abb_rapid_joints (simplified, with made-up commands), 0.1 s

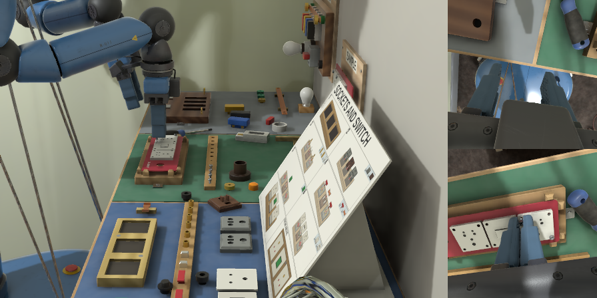R joints -25 -9 113 0 -105 25, 351 -92 54, 0 0 -100, 1 100 0, 6. L joints -45 -25 128 -11 -93 43, 279 75 75, 26 0 -97, 0 -100 0, 54. Torso joints 623. Base. Camera 483 -1483 510, 0 94 -34, 100 0 1
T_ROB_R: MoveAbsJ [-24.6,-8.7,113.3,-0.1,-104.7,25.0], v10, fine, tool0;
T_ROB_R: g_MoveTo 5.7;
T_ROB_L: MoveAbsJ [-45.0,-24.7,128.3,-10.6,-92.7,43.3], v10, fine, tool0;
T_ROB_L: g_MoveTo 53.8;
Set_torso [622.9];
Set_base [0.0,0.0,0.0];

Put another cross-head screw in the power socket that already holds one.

T_ROB_R: MoveAbsJ [-24.6,-8.9,112.4,-0.1,-103.6,25.0], v40, fine, tool0;
T_ROB_R: g_MoveTo 0.0;
